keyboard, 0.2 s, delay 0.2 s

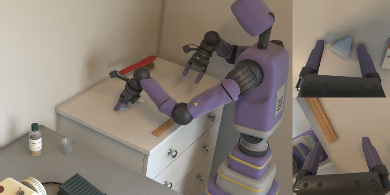R 274 899 1802, -38 88 -28, -60 0 80, 68. L -3 997 1694, -37 90 23, 54 0 84, 57. Camera 1017, 5 49 87, 100 -10 0

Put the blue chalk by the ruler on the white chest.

L> f2
